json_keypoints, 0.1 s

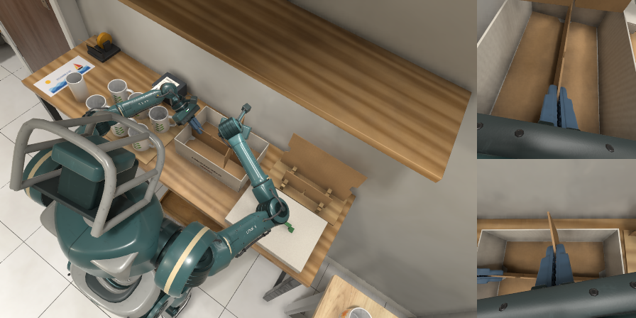R 587 -65 188, 62 10 -78, 18 -98 1, 2. L 553 95 84, -3 -73 -68, -100 4 -1, 2. Base. Camera -72 -333 1149, 48 18 -86, 51 -85 11
{"right": {"points": [512.8, -77.4, 281.0, 585.2, -53.9, 187.5, 589.2, -75.8, 187.7]}, "left": {"points": [555.8, 183.0, 165.4, 541.5, 95.3, 84.0, 563.7, 94.3, 84.2]}, "base": [0.0, 0.0, 0.000]}

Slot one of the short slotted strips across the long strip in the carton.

{"right": {"points": [511.8, -75.1, 262.0, 585.8, -58.0, 168.6, 587.9, -78.0, 168.8]}, "left": {"points": [555.8, 182.9, 165.6, 542.6, 95.2, 84.2, 562.6, 94.3, 84.3]}}
